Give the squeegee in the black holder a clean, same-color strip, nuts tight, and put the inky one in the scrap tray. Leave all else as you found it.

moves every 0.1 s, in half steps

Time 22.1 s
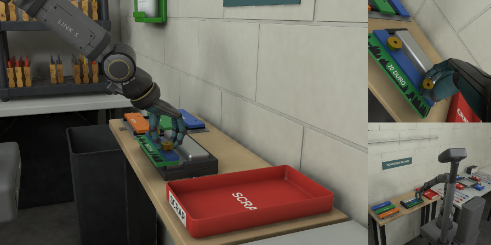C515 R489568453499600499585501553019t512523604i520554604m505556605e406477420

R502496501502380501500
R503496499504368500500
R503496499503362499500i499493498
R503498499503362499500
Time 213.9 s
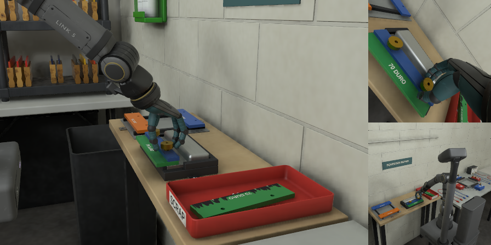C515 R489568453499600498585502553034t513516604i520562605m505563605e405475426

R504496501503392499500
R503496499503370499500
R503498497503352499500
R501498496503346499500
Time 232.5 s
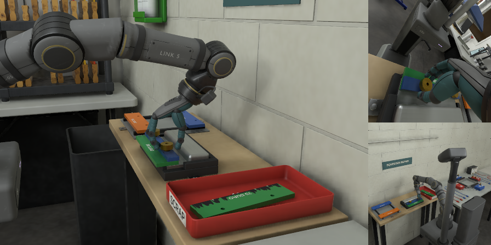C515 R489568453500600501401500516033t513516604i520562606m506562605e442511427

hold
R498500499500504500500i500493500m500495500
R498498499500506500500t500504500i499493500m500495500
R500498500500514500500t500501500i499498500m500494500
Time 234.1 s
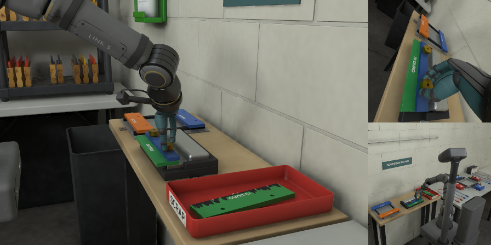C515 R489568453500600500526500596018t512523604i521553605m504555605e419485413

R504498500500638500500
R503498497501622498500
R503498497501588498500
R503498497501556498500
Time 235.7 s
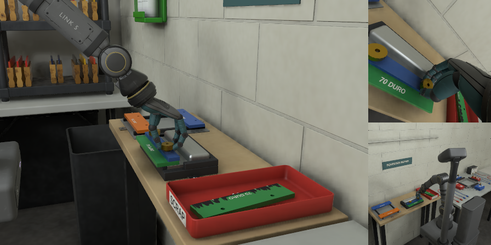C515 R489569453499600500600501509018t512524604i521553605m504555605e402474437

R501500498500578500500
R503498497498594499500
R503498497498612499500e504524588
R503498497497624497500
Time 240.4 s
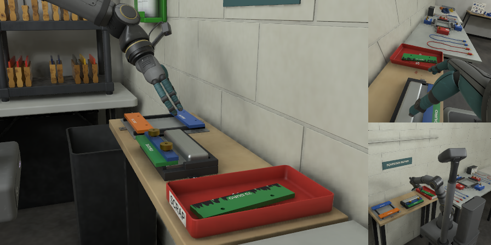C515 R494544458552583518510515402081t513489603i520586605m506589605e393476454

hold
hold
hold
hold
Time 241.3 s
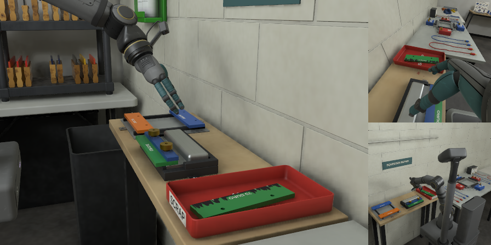C515 R494544458554582519511515402081t513489603i520585605m506589605e393476454

done
